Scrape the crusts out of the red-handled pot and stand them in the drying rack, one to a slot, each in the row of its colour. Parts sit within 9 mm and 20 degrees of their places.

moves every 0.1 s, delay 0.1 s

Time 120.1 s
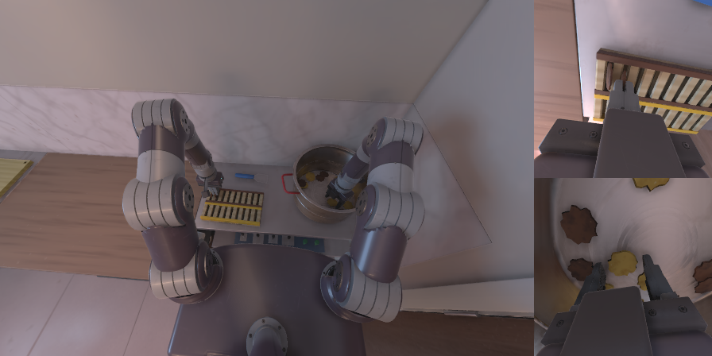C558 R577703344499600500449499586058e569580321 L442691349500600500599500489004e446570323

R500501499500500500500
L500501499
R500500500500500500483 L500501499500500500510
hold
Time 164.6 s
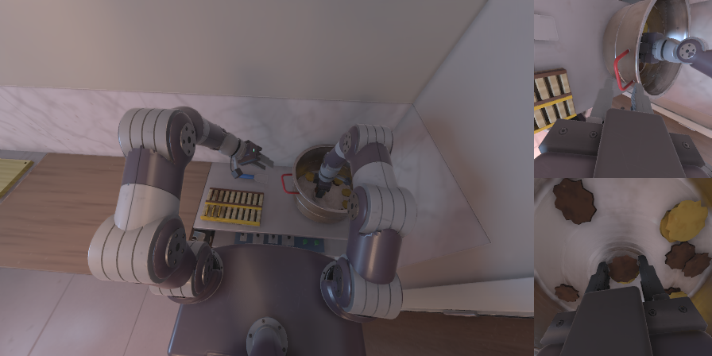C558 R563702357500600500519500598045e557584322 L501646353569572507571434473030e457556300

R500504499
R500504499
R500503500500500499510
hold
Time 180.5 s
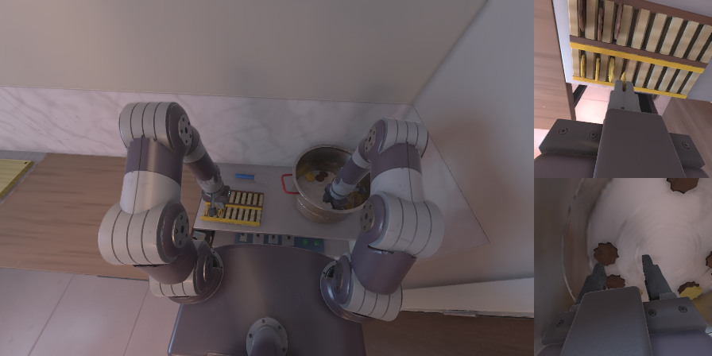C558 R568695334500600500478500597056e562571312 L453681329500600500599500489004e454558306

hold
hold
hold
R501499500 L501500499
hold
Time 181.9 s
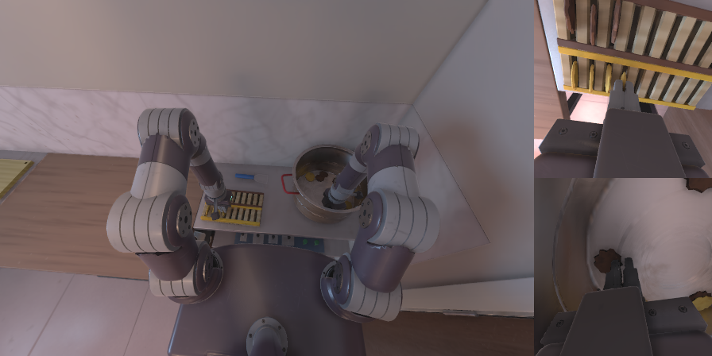C558 R568703332500600500478500598007e563578315 L454692329500600500599500488004e454567314

hold
hold
L500499499
R500501499
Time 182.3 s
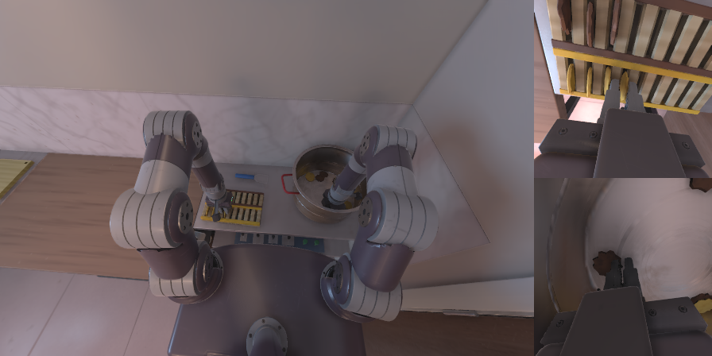C558 R568703332500600500478500598007e563578315 L454694329500600500599500488014e454568314

hold
hold
R500500504 L503490501501501497500
R500500509 L509481504501502493500e496486484
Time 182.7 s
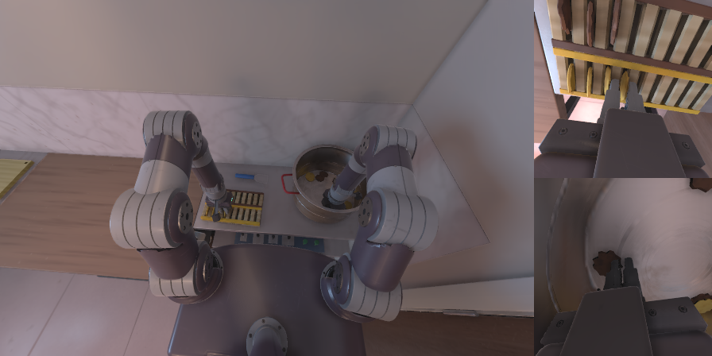C558 R568703333500600500478500598007e563578315 L454692329501600500599499488014e453567313

R499500512 L520473510501502488500
R499500513500500500500 L530468516502503484500
R500500513 L537465519502504483500
R500499511 L540464521502503483518
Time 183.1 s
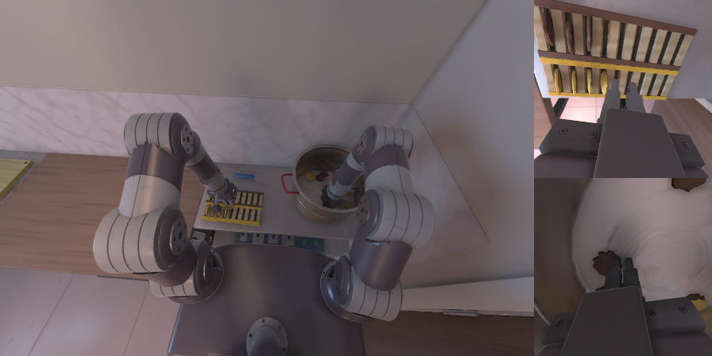C558 R568703338500600500478500598007e563580317 L466679335522598502596479484014e454561303

R500495507 L540464521502503483500
R499490501500500500540 L540464520503503483500
R499489493501500500540 L539462520503502482500
R500491487501500500540 L539461519503502481500
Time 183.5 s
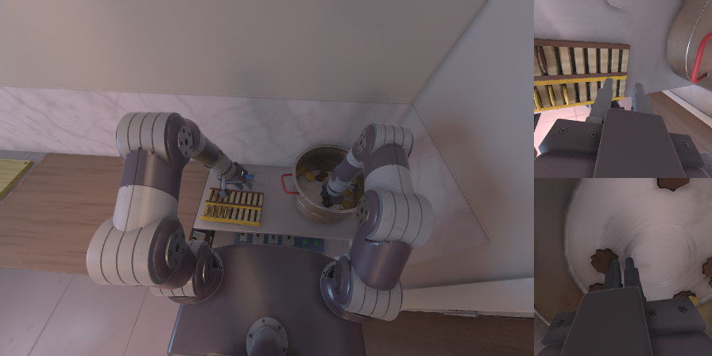C558 R568700339500600500478500598040e562577316 L483664344545589505588457479032e455557299

R501493485500500500517 L538461518503502481500
R500493486 L536463517503502482500
R500496490 L530471514503502485500
L521480510502502489500
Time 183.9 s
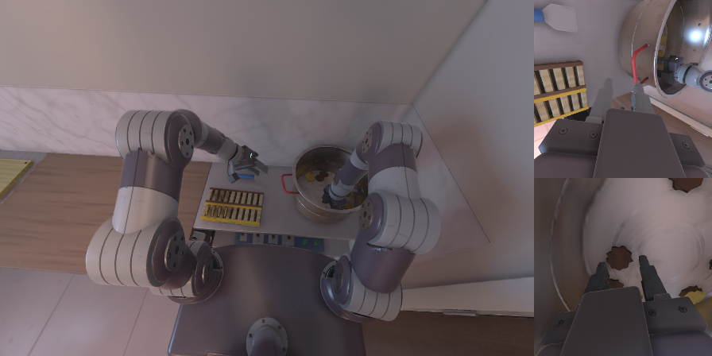C558 R568698334500600500478500598056e562574313 L498649352565575507574438474032e457556299

L511490505
L503497501500500498500
hold
L499499498
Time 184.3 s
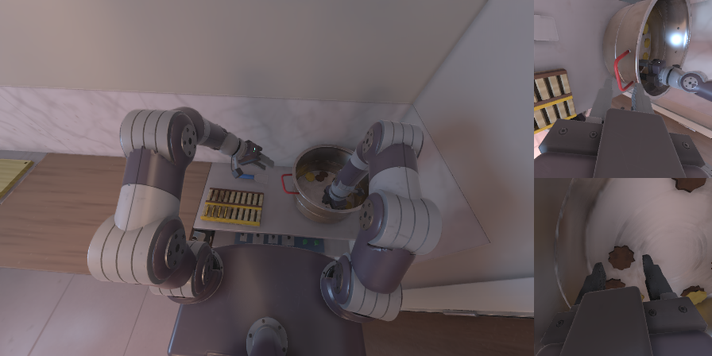C558 R568698334500600500478500598057e562574313 L501646353569572507571435473032e457557300

hold
hold
hold
R500506500
R500513499
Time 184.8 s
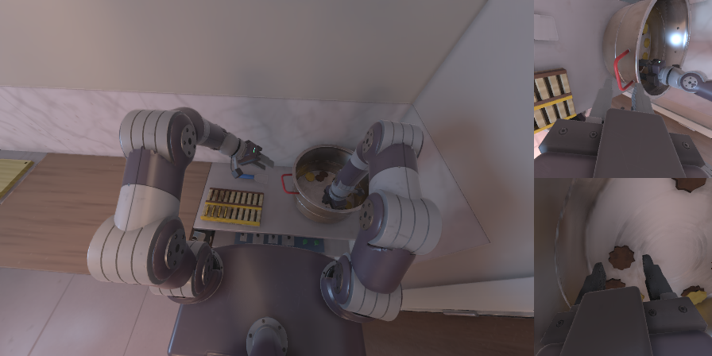C558 R568698334500600500478500598057e563575314 L501646353569572507571434473032e457557300

R499515499
R499512500
R500507499
hold
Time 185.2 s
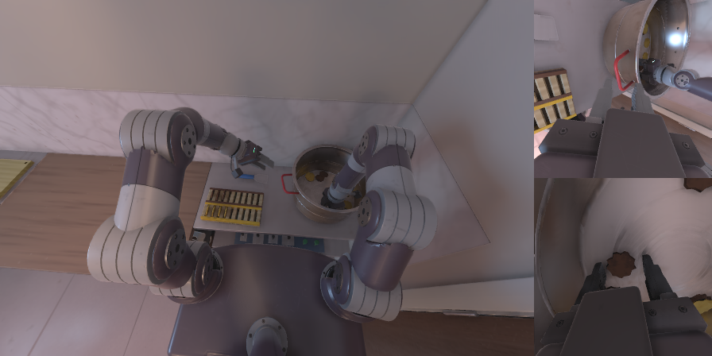C558 R568704334500600500478500598057e563580316 L501646353569572507571435473032e457557300

hold
R500499499500500500484
hold
hold
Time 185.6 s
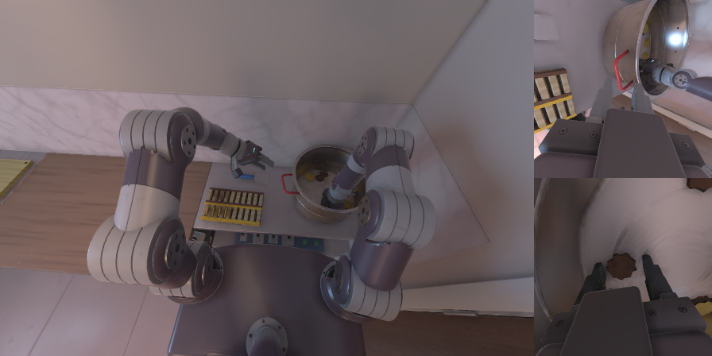C558 R568704334500600500478500597044e563580316 L501646353569572507571435473032e457557300

hold
hold
hold
R497490501501502502500 L505499498
R493478504503504505500 L512499498500500499500
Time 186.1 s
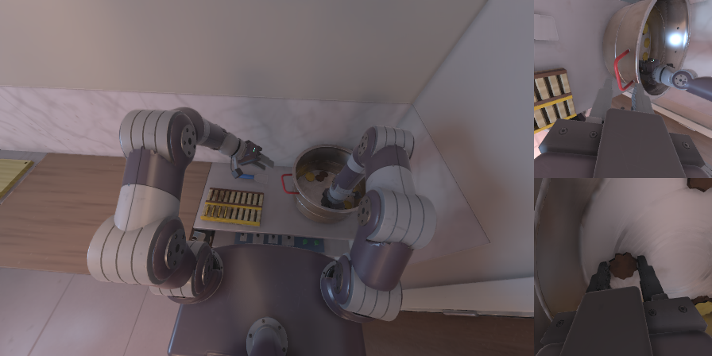C558 R567702334498600501480498598043e563578315 L503646353569572507571434473032e457557299

R486467508504507510500 L517499497500501498500
R479459513506510514500 L520500497500501498500
R474453516506511517500 L525500497501501497500
R472451518506510518500 L530499497501501497500
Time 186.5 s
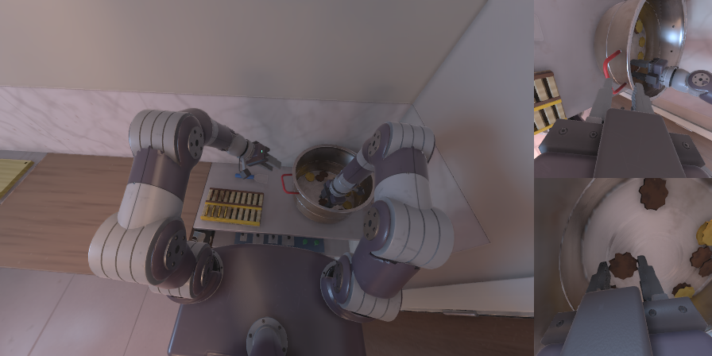C558 R560686339482598510493489599043e562567305 L511647353571570506568432472032e461558301

R471451518506511520500e499478480 L533499497500501496500
R472450517505511522500e501480482 L534499497500501496500
R474449516505511524500e503484483 L534499497501502496500
R475451515505510524500e503488487 L532500496501502496500
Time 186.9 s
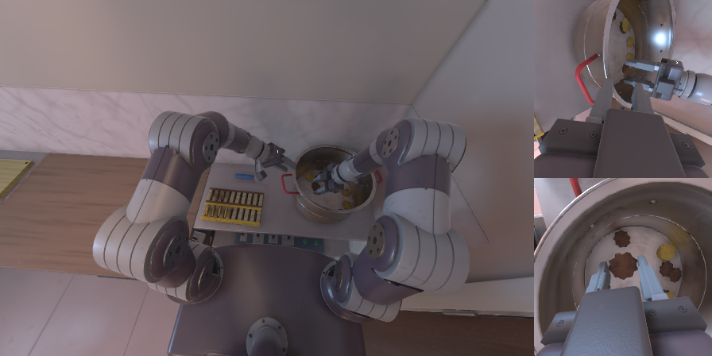C558 R548665347456587523514481597043e561558296 L526647351575566504564429471032e467560302

R479461512504507520500 L527501497500501496500
R485473509502505515500 L521503498500501496500
R492486504 L516505499
R497495501500501503500 L513506500
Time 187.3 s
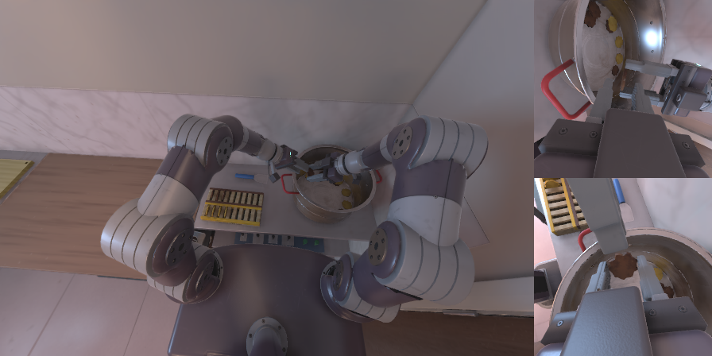C558 R542653352441575531526482595043e562556293 L536649351578563503560426469032e471564304

L510506499501500499500
L508505499501500499492
R499499498 L504503499
hold
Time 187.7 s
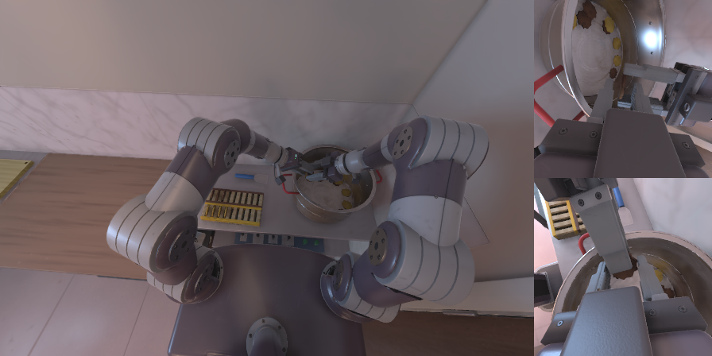C558 R542653352441574531527482595043e562556293 L539651351578562503560426469024e473566305

hold
L499499499500500500477
hold
hold
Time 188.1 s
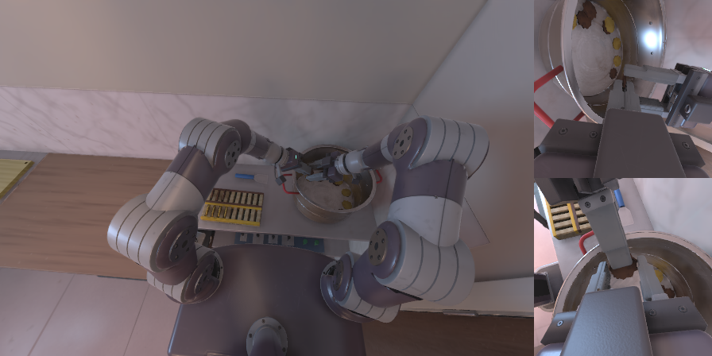C558 R542653351440574531527482595044e562556293 L539651351578562503560426469004e474566305

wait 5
R499500498
hold
hold
hold
R499499499500499500510
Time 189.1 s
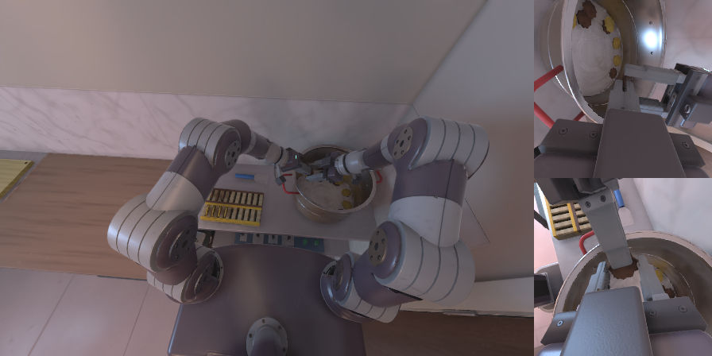C558 R542653351440574531527482595044e562556293 L539652351578562503560426469004e473566305

hold
hold
hold
R499502499500500498500 L495497499
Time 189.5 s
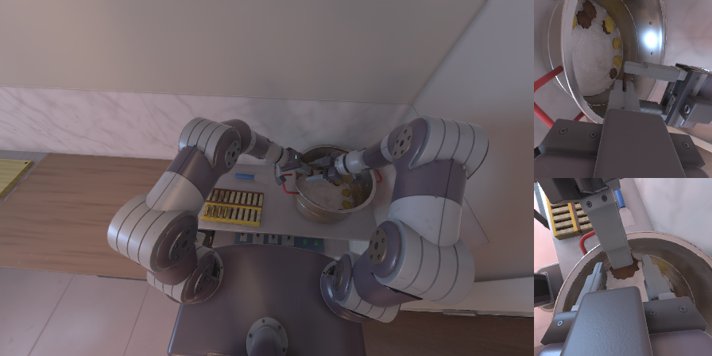C558 R542653351440574531526482595054e562556293 L539651351578562503560426469004e474566305

R500508499499499496500 L486493498499500502500
R501513499498499493500 L473492498498499508500
R501516500497498491500 L458497497497498516500
R501520500497497489500 L446505497497497521500
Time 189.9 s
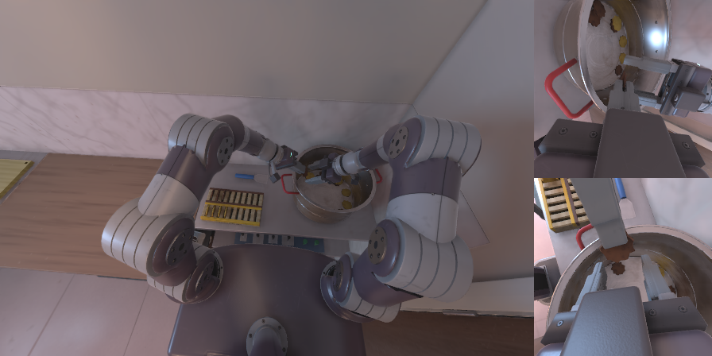C558 R542659351446580527523483596054e561557296 L528649350570571503569433472004e469560302

R502525500496497487500 L439514497497497521500
R503529500495497485500 L437521497497497519500
R503531500495496483500 L437526497497497517500
R503531500495495483500 L437528496497497517500
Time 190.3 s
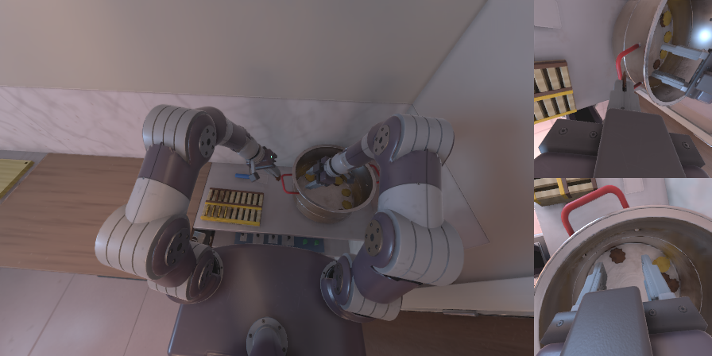C558 R544671352464591518514486598054e557561303 L502657350549587502585453477004e463557302

R503531500494495483500 L437529496498497517500
R504531500494496483500 L438529496498497516500
R504530500494496484500 L438530496498497517500
R503526500495496487500 L440529496499497518500
